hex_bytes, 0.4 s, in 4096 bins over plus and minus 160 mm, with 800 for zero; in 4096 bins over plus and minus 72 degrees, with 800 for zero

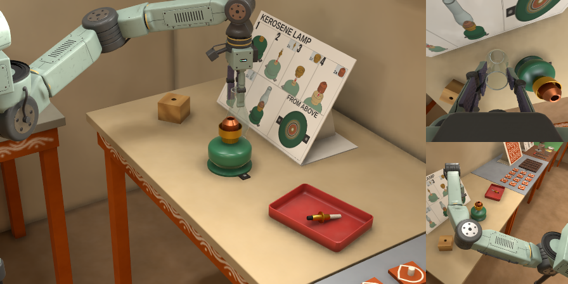R 72 828 1694, 0 100 0, 24 0 -97, 39. Camera 959, 0 50 87, 100 -1 0

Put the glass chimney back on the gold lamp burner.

8027FC65D800800800C20
